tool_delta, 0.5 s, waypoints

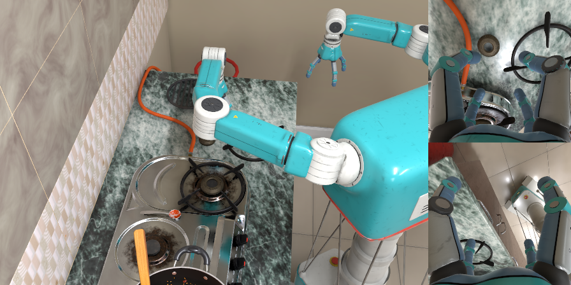R 404 1142 1431, 1 100 0, 25 0 -97, 126, tips 0 -70 123, 69 0 123, 0 70 123, -69 0 124. L -6 1145 1239, 1 100 1, 55 -1 83, 71, tips 0 43 123, 42 0 123, 0 -42 123, -42 0 123. Base. Camera 1299, -1 73 69, 100 1 0

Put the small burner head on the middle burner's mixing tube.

R500500500t500500500i500500500m500500500r500500500 L525479578500500500501t500500500i500500500m500500500r500500500
